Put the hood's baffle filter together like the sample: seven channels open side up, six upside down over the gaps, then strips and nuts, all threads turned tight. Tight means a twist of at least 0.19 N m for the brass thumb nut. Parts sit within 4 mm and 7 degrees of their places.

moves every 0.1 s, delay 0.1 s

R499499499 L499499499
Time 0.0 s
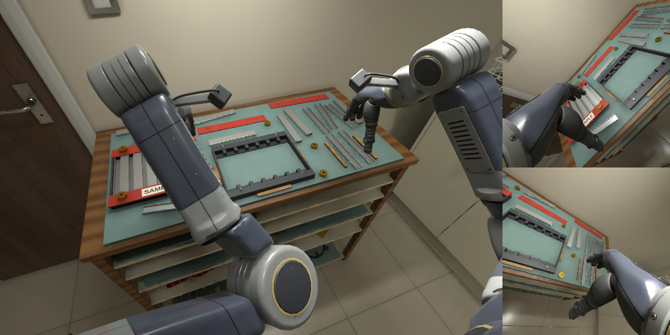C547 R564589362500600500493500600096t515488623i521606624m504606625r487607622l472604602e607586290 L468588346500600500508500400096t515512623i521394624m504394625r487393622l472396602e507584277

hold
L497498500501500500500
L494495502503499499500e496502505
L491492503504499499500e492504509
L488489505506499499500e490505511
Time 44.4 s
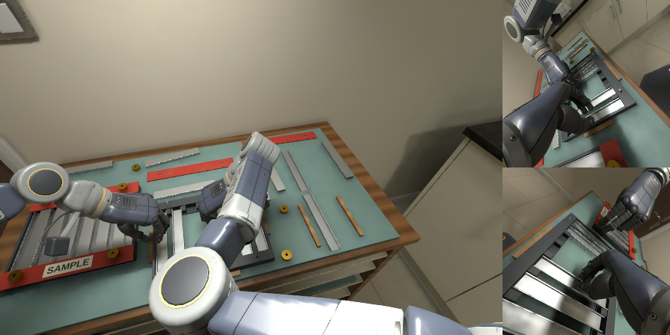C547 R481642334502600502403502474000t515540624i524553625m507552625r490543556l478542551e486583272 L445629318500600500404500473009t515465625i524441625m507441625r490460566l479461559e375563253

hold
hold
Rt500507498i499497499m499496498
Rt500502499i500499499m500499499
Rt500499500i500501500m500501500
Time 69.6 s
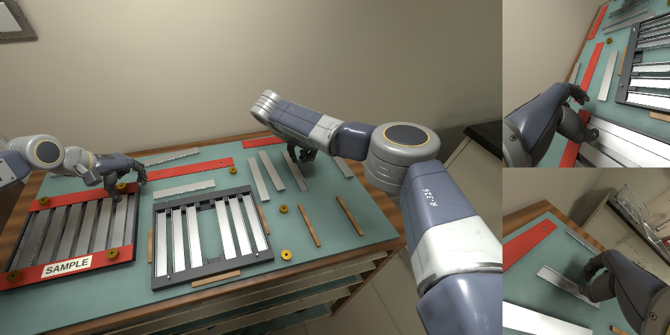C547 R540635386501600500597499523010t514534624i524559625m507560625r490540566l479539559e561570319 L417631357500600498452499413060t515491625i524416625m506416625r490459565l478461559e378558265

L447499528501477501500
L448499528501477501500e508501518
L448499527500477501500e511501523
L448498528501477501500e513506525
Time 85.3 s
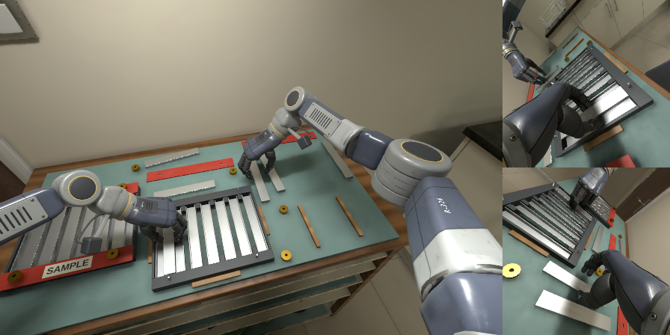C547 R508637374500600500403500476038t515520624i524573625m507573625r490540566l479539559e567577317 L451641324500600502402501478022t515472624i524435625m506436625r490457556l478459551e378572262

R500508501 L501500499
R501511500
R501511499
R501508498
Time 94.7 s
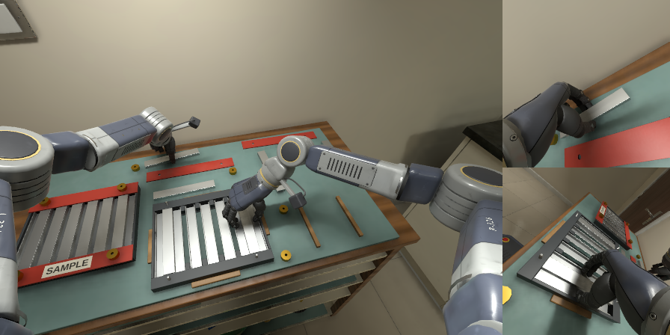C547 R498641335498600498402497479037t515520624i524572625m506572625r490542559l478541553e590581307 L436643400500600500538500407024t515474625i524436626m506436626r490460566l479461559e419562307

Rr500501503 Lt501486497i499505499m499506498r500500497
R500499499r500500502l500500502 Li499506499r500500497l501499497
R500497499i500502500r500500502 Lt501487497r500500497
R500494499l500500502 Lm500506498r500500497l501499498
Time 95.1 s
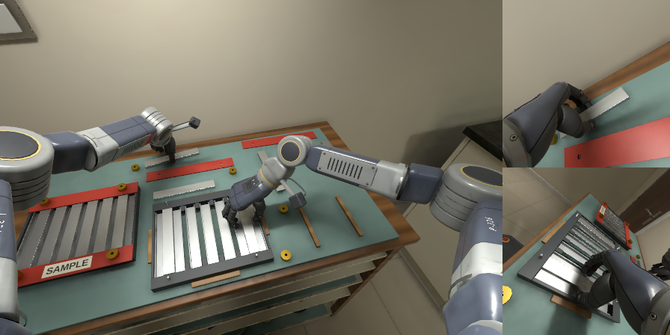C547 R498641335498600498402497479037t515520624i524573625m506573625r490541564l478540557e590581307 L436644400500600500538500407022t515473625i524436626m506436625r490460562l479460556e419562307

R500489500i500501500r500500502 Lr500500497l500500498
R502483501500502500500i500499500l501500501
R504479502500505500500t500501500r500499501l501500501 L500499499r500499497l500500498
R510484506500511500500e511488496 L500495499
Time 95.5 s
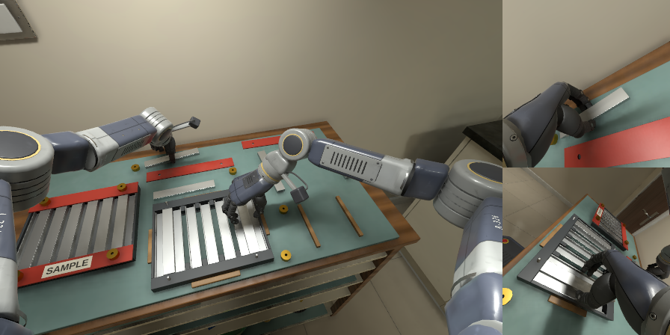C547 R499635336498600498402497481038t515520624i524573625m506573625r490541566l479540559e591579307 L436644400500600500538500407022t515473625i524436626m506436625r490460559l479460553e419562307

R515491511500518500500e516488492 L500489498
R522496516500526500500e521489487 L501479496500502500500i499506498r499499499l500499499
R527498519500531500500e522488485 L502472492500505500500
R529499521501534499500e521485485 L505474483500510500500
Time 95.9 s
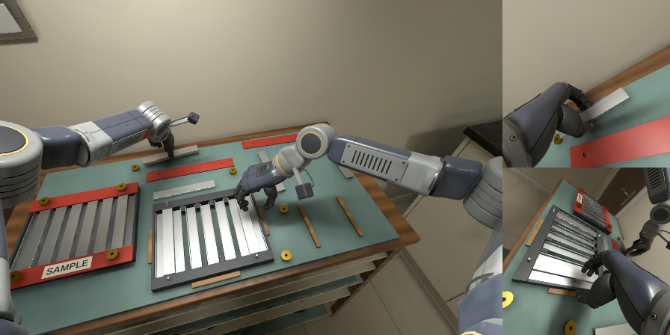C547 R507632342497600498401498513037t515521624i524573625m506573625r490540566l479540559e599574302 L436638399500600500536500407022t515473625i524436626m506436626r490459557l479459552e417559306

R530499522501535499500e517480488 L508481473500516500500r500499499l500499499e476478484
R529499522500535500500e512477490 L512489463500524499500e470481478
R529500522500536500500e508478494 L515496454500530499500e466488474
R529500522500536500500e504483496 L516499449500533500500e466495472
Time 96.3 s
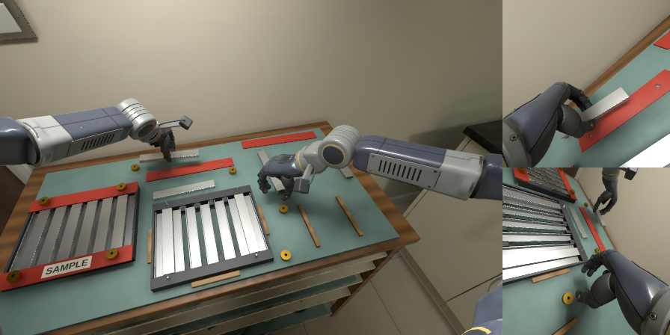C547 R520631352498600500421498561037t515521624i524573625m506573625r490540566l479540559e606565297 L440631386500600500507500400022t515473625i523436626m506436626r490458556l478458551e406549299

R529499523500536500500e501490499 L517500447500534500500e468501471
R530499523500536499500e499498501 L518500447499534499500e470509471
R530499523500536499500e497503503 L518500447499535499500e472515471
R530500523500536500500e494506506 L519500448500535499500
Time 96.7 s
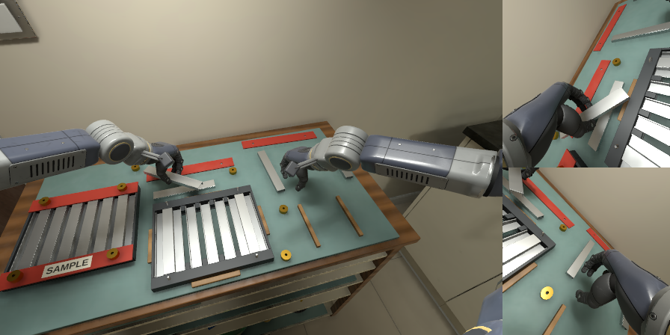C547 R533631362499600501463499593037t515521624i524573625m506573625r490540566l479540559e608560295 L448631364499600500458500409022t515473625i523436626m506436626r490458556l478458551e392547286

R530500523500536500500e492506509 L519499448500535499500
R530500523500536499500e489504512 L519499447499535499500
R530499523500536499500e485502515 L518499448499534499500
R529499523499536500500e482503516 L516499454500531499500
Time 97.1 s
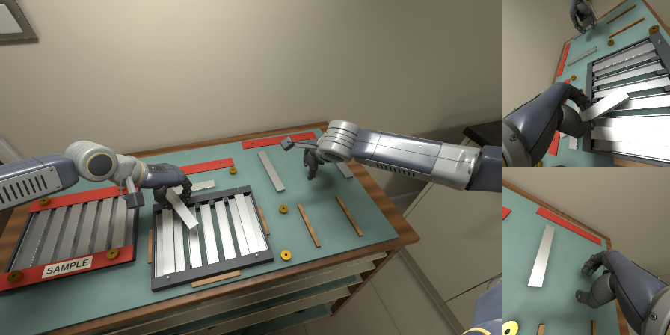C547 R547632373500600501517499599037t515521624i524573625m506573625r490540566l479540559e605562298 L455631341499600500418500442022t515473625i523436626m506436626r490458556l478458551e382556274

R529499522499536500500e480503517 L513500461500526499500
R530500522500535500500e477505517 L510505472499518499500e498512497
R530499523500535499500e475506518 L507509482499512500500e501511501
R530500523500535499500e470505519 L504510491
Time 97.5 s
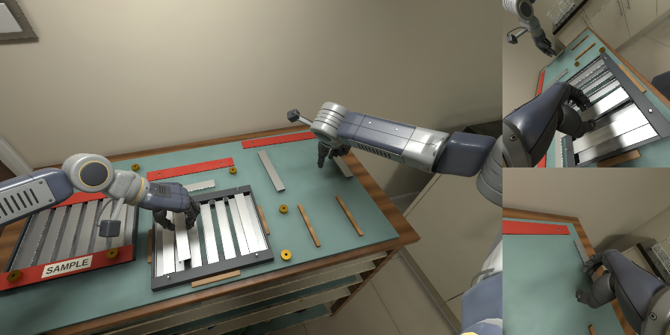C547 R560631383500600500565500576037t515521624i524573625m506573625r490540566l479540559e597563305 L460632326500600501404500473022t515473625i523436626m506436626r490458556l478458551e380563269

R528501522500534500500 L501510496
R525501519500530500500 L500506499
R521504514500525500500 L500502499
R515507510500517499500
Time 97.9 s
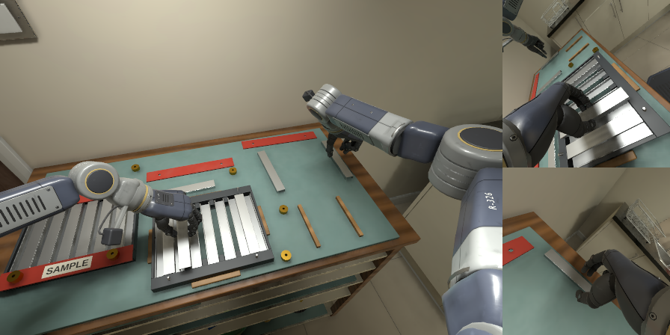C547 R572632392500600500593501536037t515521624i524573625m506573625r490540566l479540559e585566312 L460636325500600500403500476022t515473625i523436626m506436626r490458556l478458551e380566269

R510508505500510499500
R505505501
R502501500501501500500
hold
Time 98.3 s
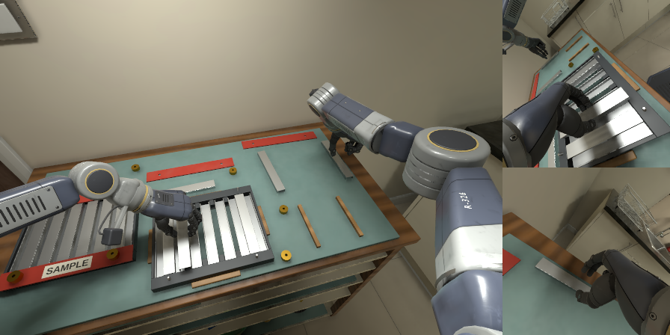C547 R575635395500600499597500524037t515521624i524573625m506573625r490540566l479540559e577569315 L460636325500600500403500475022t515473625i523436626m506436626r490458556l478458551e380566269

R500499499500500500500
hold
hold
R499504498 L500504502
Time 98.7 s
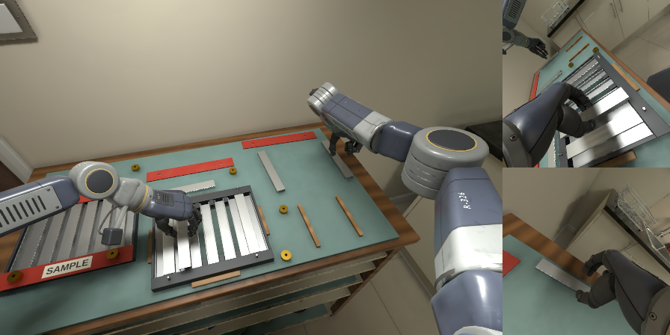C547 R575635395500600499597500523037t515521624i524573625m506573625r490540566l479540559e576569315 L460636325500600500403500475022t515473625i523436626m506436626r490458556l478458551e380566269

R499509497 L501507504501501500500
R499513497 L501507503
R500514498 L501505501
R500512499 L501505499
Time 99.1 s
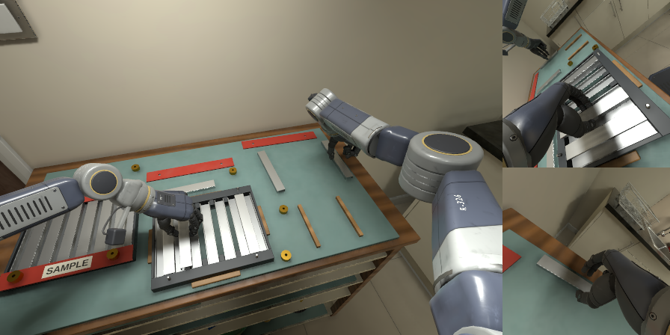C547 R575640394500600499597500523037t515521624i524573625m506573625r490540566l479540559e576572315 L460638326500600501403500476022t515473625i523436626m506436626r490458556l478458551e380568270

R500508499 L500505499
R500505498 L500503499
R501503498 L500501499
hold
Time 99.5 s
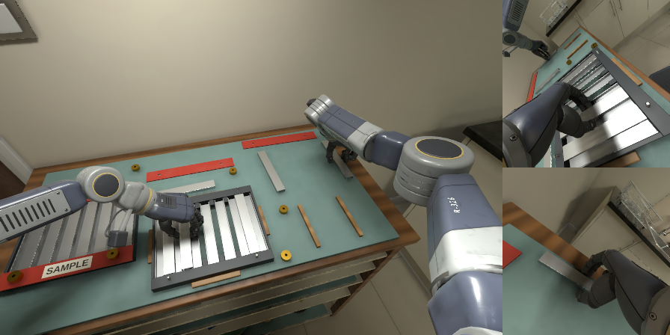C547 R575643394500600499597500523037t515521624i524573625m506573625r490540566l479540559e574574315 L461640326500600501403500476022t515473625i523436626m506436626r490458556l478458551e381570270

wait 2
Rt500505500i500495500m500496500 Lt501493499i500503499m500503499
Lt500501500i500501500m500501500
Rt500504500i500495500m500496500 Lt500501500i500499500m500498500
Rt500504500i500495500m500496500 Lt500502500i500497500m500497500
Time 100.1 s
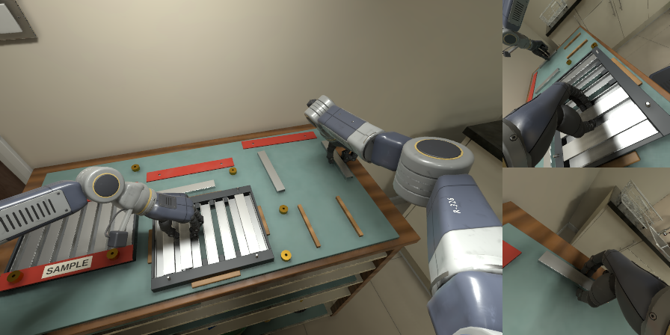C547 R575644394500600499597500523030t515524624i524569625m506570625r490540566l479540559e574574315 L460640326500600501403500476023t515474625i524436626m506436626r490458556l478458551e381570270

Rt500504500i500495500m500496500 Lt500502500i500496500m500496500
Rt500504500i500494500m500496500
Rt500499500i500500499m500496500 Lm500499500
Rt500503499i500498499m500499500
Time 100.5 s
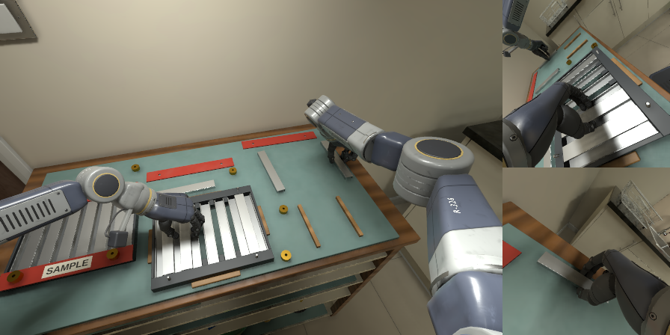C547 R575644395500600499597500523023t515527625i524565626m506566625r490540566l479540559e574574315 L460640326500600501403500476029t515476625i524432626m506432626r490458556l478458551e381570270

Rt500508498i499496499m500499499r500500499l500500499
Rt501513497i499494499m500497498r500500497l500500497
Rt501513497m500496498
Ri499493498m500495498r500500497l501501498
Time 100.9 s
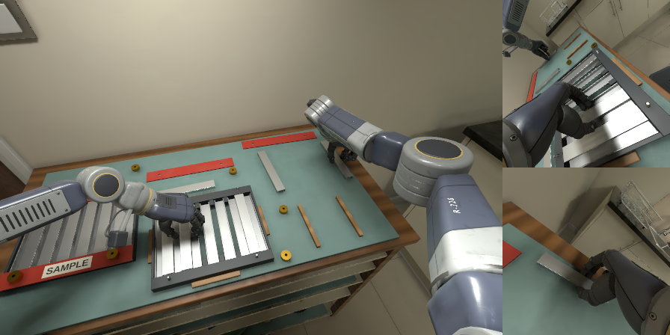C547 R575644395500600499597500523022t515528624i524564626m506565625r490540565l479540558e574574315 L460640326500600501403500476030t515476625i524432626m506432626r490458556l478458551e381570270

Rr500500497l501501498 L501496499
Rl501501498 L501492499
Rr500500497l500500498 L499484500500499500500r500501502l500501501
L496475501500497500500t500499500r500503503l501503503e498485498
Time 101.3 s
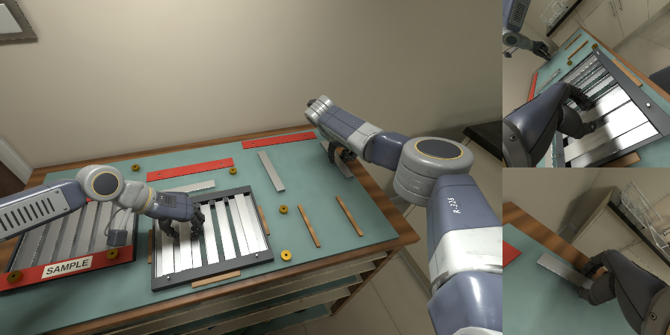C547 R575644394500600499597500523021t515528624i524564625m507565625r490540561l479541555e574574315 L461639326500600501403500476030t515476625i524432626m506432626r490458556l478458551e381569270

R500497498r500501497l500500498e498497501 L489472504500493500500r500501506l500501504e496481493
R501492498 L480475510500487500500r500500504l500501503e494483488
R500484498501499500500 L473482513500482500500r500501503l500499504e494485484
R497476497500497500500t502512497r500501498l500501499 L469491515500479500500r500500502l501501504e494488484
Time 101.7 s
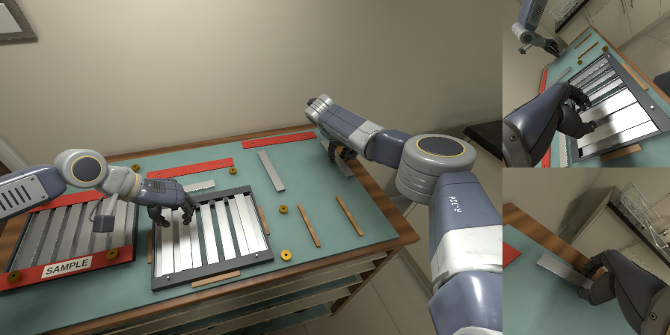C547 R575642394500600500597500523021t515528624i524564625m507565625r490541558l479541552e575573315 L456628329500600501406500465029t515475625i524431626m506432626r490460562l478460555e378562266

R493472494500493500500 L472497513499482499500r500500502l501501504e496493488
R488476490500487500500 L481499509499488500500r500500502
R481485485500479500500r500502499l500500499 L491500504500493500500r500500502
R474492481500472500500e528490486 L497499501
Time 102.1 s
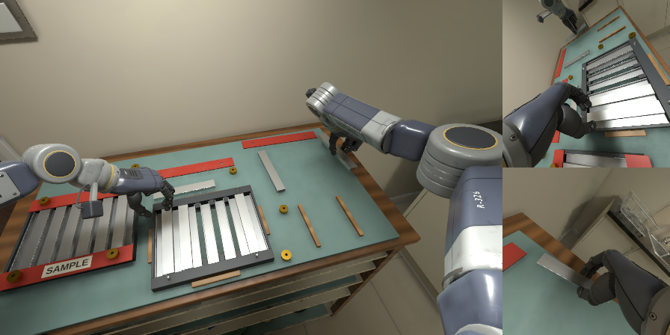C547 R572632392500600500594500534021t515528624i524564625m507565625r490542556l478542551e582566313 L444625335501600500418500443029t515475625i524431626m506432626r490460564l479461559e377557261

R470498477500467501500e526492487
R467500475500465501500e525493486
R466500475499465500500
R466498476499464500500
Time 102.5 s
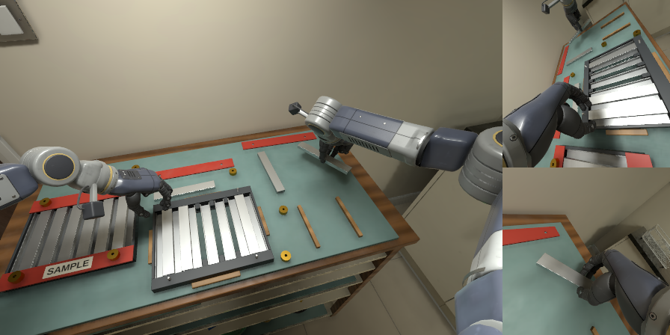C547 R559630384500600500568500573021t515528624i524564625m507565625r490543556l478542551e594563307 L443626336501600500419501441029t515475625i524431626m506432626r490460565l479461560e376557261

R466499476500464501500e516497488
R467500475500465501500e515498489
R467499475500465500500e512500491
R467500475500464500500e509500493
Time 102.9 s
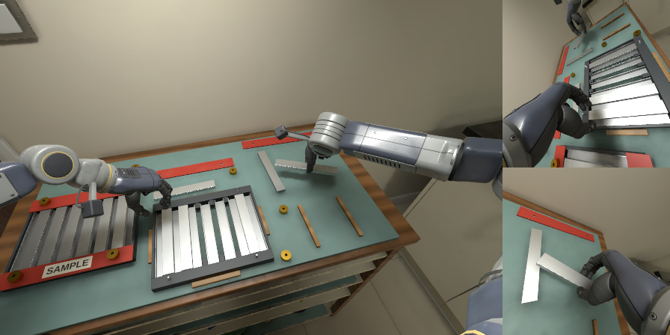C547 R544630373501600500520500598021t515528624i524564625m507565625r490543556l478542551e601562302 L443626336501600500419501441029t515475625i524431626m506432626r490460565l479461560e376557261

R467500476500464501500e506497495 Le501500502
R467500476500464501500e503497497 Le501499502
R466499476500464500500e500499500 Le501498502
R467498476500465500500e497500503 Le500503501
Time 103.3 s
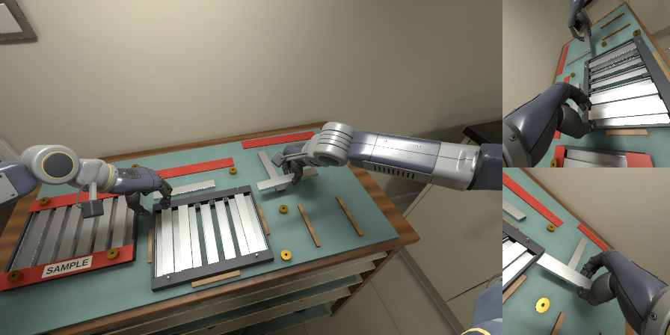C547 R529630363500600500466500594021t515528624i524564625m507565625r490543556l478542551e604560299 L443626336501600500419500441029t515475625i524431626m506432626r490460565l479461560e377556261

R467499476500465501500e494503506 Le500505501
R466499476500464501500
R467500476500464500500
R467500476500464500500
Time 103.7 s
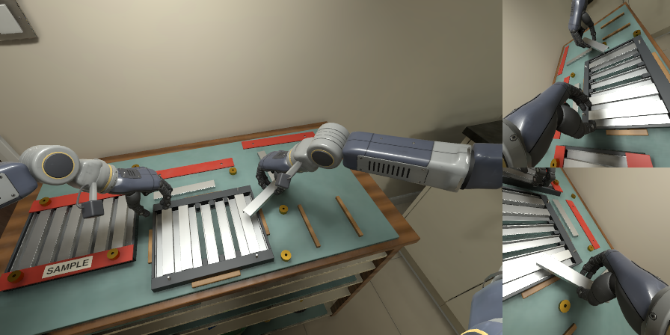C547 R514630353500600501422500563021t515528624i524564625m507565625r490543556l478542551e602562301 L443626336501600500419501441029t515475625i524431626m506432626r490460565l479461560e376557261

R467499475500464500500
R467499475500463500500e474520516
R469500477500466500500e472515516
R473499480500471500500e473511514
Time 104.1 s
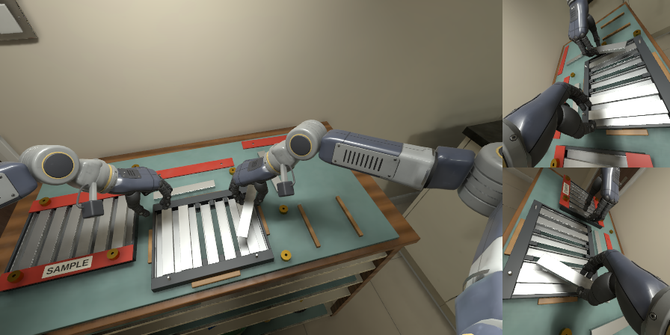C547 R499630343500600500401500513021t515528624i524564625m507565625r490543556l478542551e594570307 L443626336501600500419500441029t515475625i524431626m506432626r490460565l479461560e376557261

R480502484500477500500e476510511
R487508489500484500500e482510507
R493511494500491501500e489510503
R498511497
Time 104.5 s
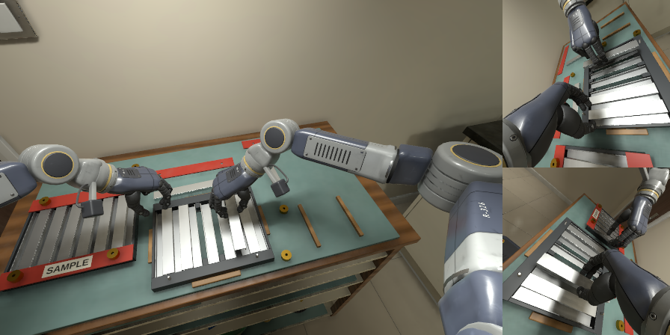C547 R489632336500600500402500478021t515528624i524564625m507565625r490543556l478542551e584574312 L443626336501600500419501441029t515475625i524431626m506432626r490460565l479461560e377557260

R501508499
hold
R501500499
hold
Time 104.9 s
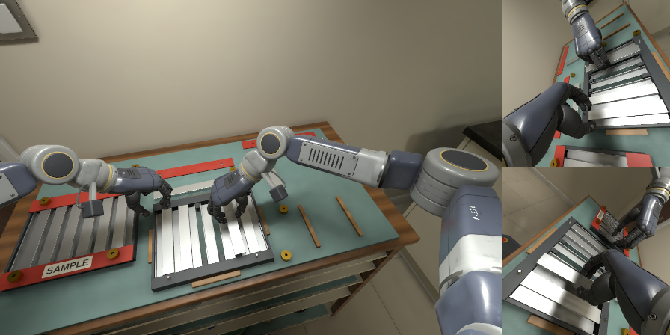C547 R489635336499600500403499475021t515528624i524564625m507565625r490543556l478542551e583577312 L443626336501600500419501441029t515475625i524431626m506432626r490460565l479461560e377557260

hold
R500503501498502499500
R500507502496503498500
R500506501497502498500
R500503500
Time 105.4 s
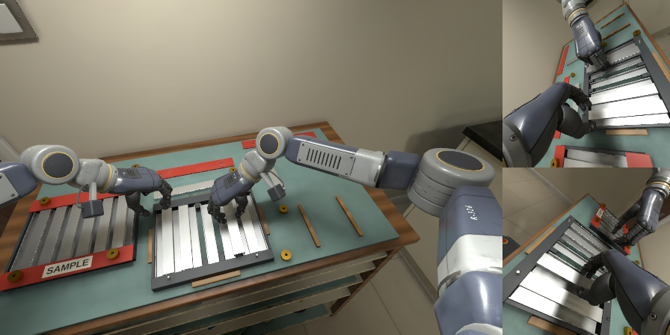C547 R488637336501600497403500477021t515528624i524564625m507565625r490543556l478542551e581578312 L443626336501600500419501441029t515475625i524431626m506432626r490460565l479461560e377557261

R501502499
R501503499
R501504499
R501504499
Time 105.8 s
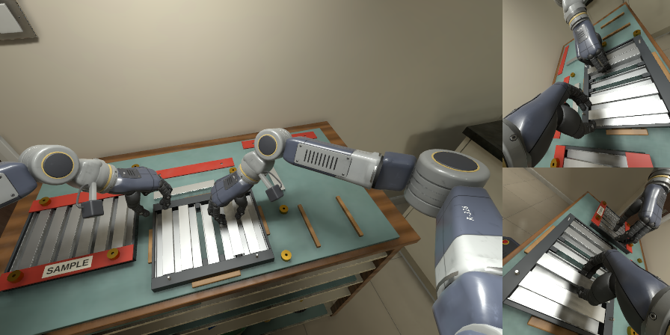C547 R488639336502600496402501478021t515528624i524564625m507565625r490543556l478542551e581578312 L443626336501600500419501441029t515475625i524431626m506432626r490460565l479461560e377557261

R501502499
hold
hold
Rt501506499i500497500m500498500
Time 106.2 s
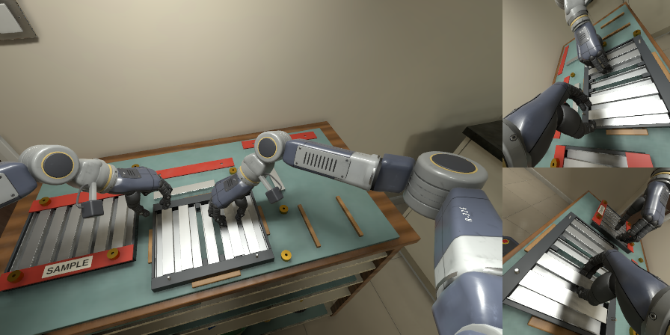C547 R488640336502600496402501478021t515528624i524564625m507565625r490543556l478542551e581579312 L443626336501600500419501441029t515475625i524431626m506432626r490460565l479461560e377557260

Rt501500500i500499500m500499500
Rt500498500i500501500m500501500
Rt500498500i500502500m500502500
hold
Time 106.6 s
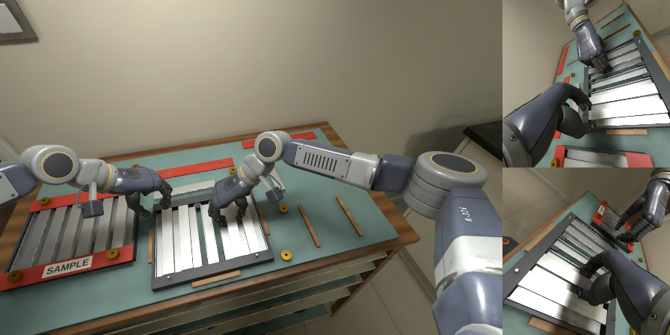C547 R488640336502600496402501478025t516526625i524565626m507566625r490543556l478542551e581579312 L443626336501600500419501441029t515475625i524431626m506432626r490460565l479461560e377557261

Ri500502500
Rr500499502l500499501
Rm500501500r500498506l501498505
Rr500498504l501499504
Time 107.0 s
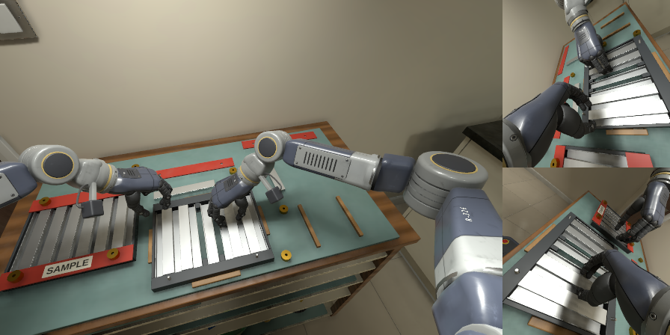C547 R488640336502600496402501478027t515525624i524568626m507567625r490543557l478541551e581579312 L443626336501600500419501441029t515475625i524431626m506432626r490460565l479461560e377557261

R500500499r500497504l501499506
R500497499r500498503
R500492499r500499503
R502484500l500500502e501490502
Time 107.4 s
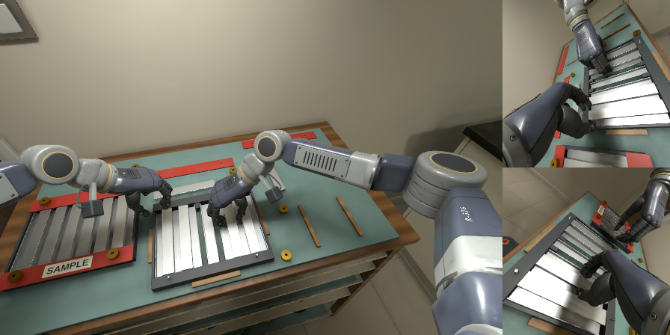C547 R488639336502600496402501478027t515525624i524568626m507568625r490539563l479539558e580579312 L443626336501600500419501441029t515475625i524431626m506432626r490460565l479461560e377557260

R506475501r500500502e505485501
R513472504500501500500e509486499
R522475509500503500500e516488495
R532483514500504500500r500501501e521493491
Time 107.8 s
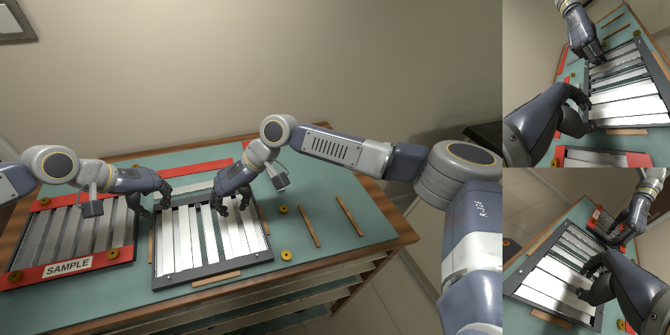C547 R492629338502600496402501479027t515525624i524568626m507568625r490539565l479539560e583574312 L443626336501600500419501441029t515475625i524431626m506432626r490460565l479461560e377557261

R541491519501504501500e523500488
R547497522501504501500e525502485
R550500522500505500500e523501485
R551500523501505500500e520501486
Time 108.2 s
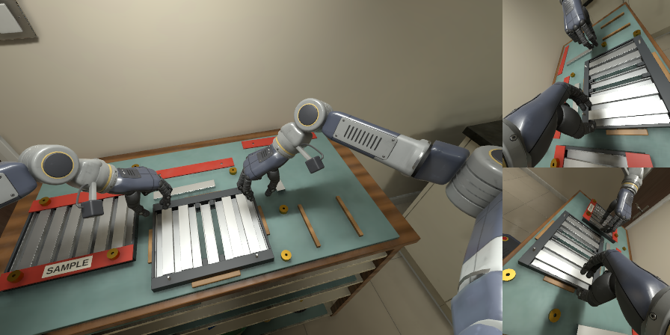C547 R510626347500600497401500486027t515525624i524568626m507568625r491540566l479539560e593572307 L443626336501600500419501441029t515475625i524431626m506432626r490460565l479461560e376557260

R550500523501505500500e517501487
R550500523501506500500e513500490
R550499523501506499500
R550499523501505499500
